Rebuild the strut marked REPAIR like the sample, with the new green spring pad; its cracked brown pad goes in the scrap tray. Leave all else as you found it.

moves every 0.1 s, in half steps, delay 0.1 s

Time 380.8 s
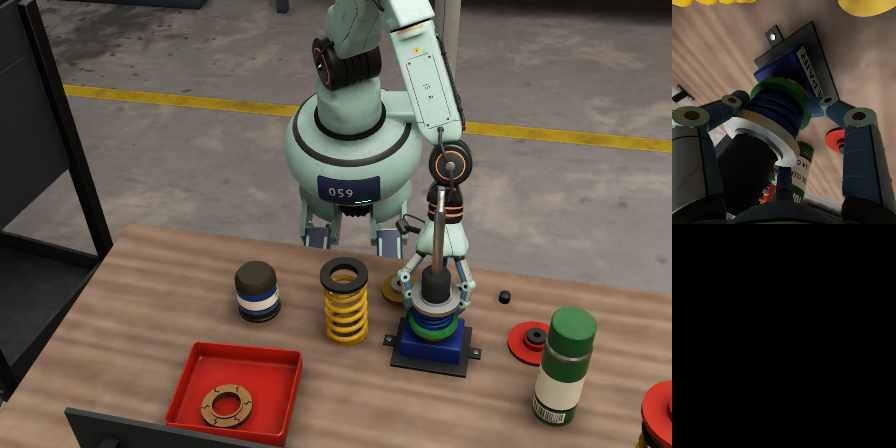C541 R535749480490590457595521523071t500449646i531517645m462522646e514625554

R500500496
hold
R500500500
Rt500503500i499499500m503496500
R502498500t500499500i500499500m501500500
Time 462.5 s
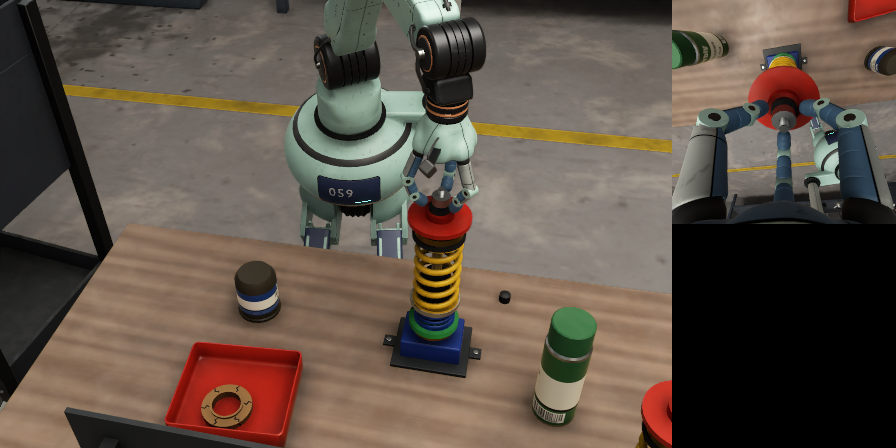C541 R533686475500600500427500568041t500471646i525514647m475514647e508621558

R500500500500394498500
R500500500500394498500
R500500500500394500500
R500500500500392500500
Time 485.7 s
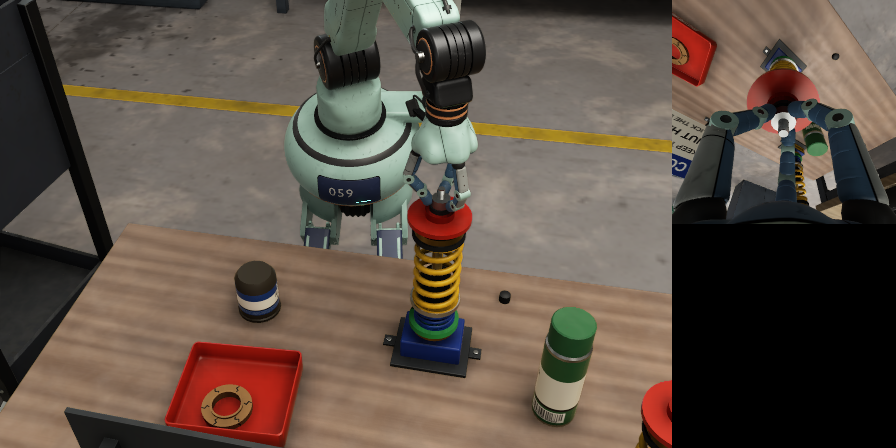C541 R533687476500600500600500504022t500481646i516505645m484514646e508621558

Ri479499490m518477486
hold
R501500492500506500500t500525486i472492482m529473476
R501500492498516500500t500527484i469491479m531471472
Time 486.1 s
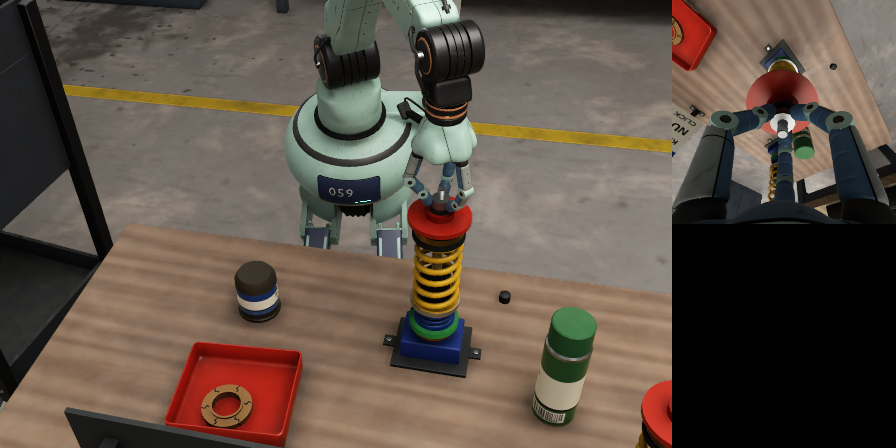C541 R533687476500600500599500511022t500481646i515507645m482512646e508620559

R499500492498524500500t500527483i468491478m531471471
R499500492500528500500m531470471
R499500492500530500500t500527483i468493478m529469472
R500500494500530500500i467495479m528467473
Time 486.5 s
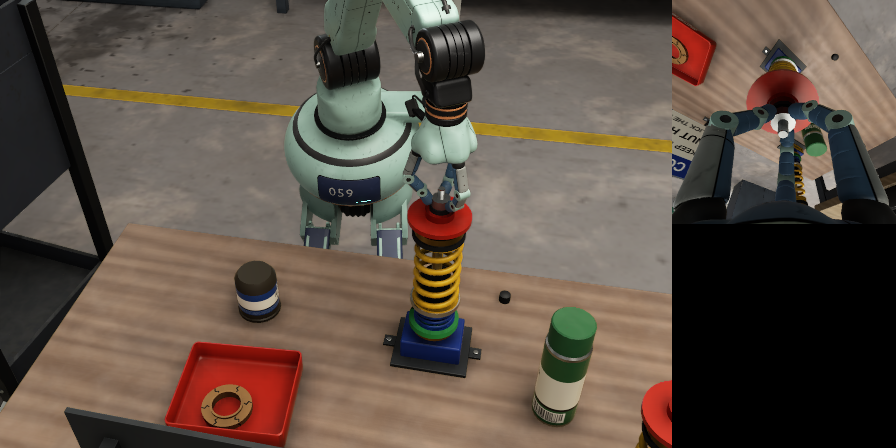C541 R533687476500600500600500492021t500482646i516505645m485514646e508620559

R500500494500528500500
R500500494500528500500i466497479m526465472
R500500494500526500500
R500500494500520500500i465500480m524463472
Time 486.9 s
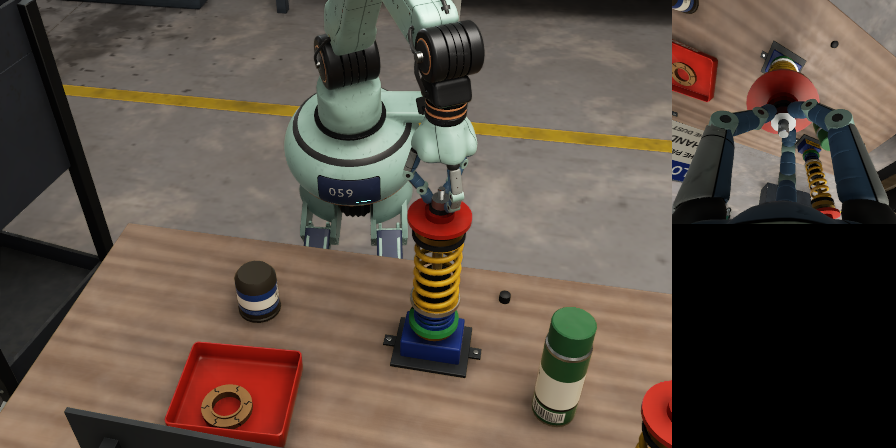C541 R533687476501600500596499472021t500482645i517504644m486516646e508620559

R500500494500514502500
R500500494500512502500t501527484i465502480m523461471
R500500498500500500500t501527484i465503480m522460471
Rt501527484i464505481m522459471
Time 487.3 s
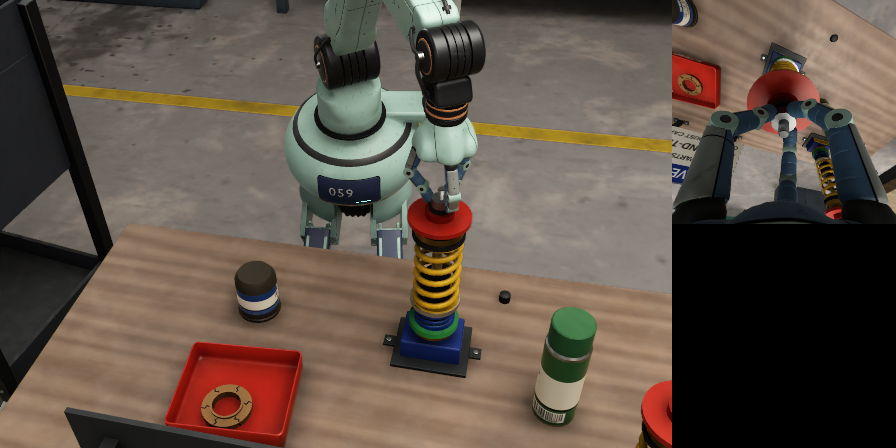C541 R533687476500600500594500465021t500482645i517503644m487517646e508620559

Rt501527483m522458471
hold
Rt501527483i464506480m522458470
R500500498500500500500
Rt501527484i464507480
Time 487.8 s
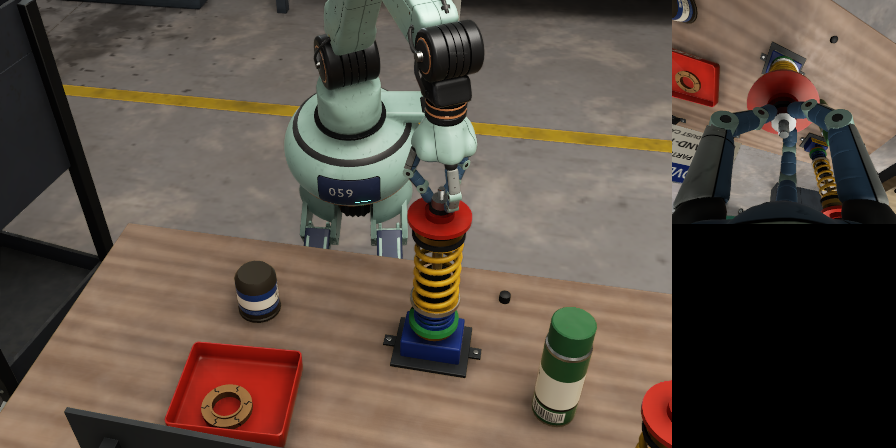C541 R533687476501600500594499466021t500482645i516504644m487517646e507620559

Rt501527484
Rt501526484
Rt501526484
R500500498502486500500t501514493i479502491m516475486
R500502498502454500500t500501500i499500500m501500500
R500502496500450500500t500498500i502501500m499502500
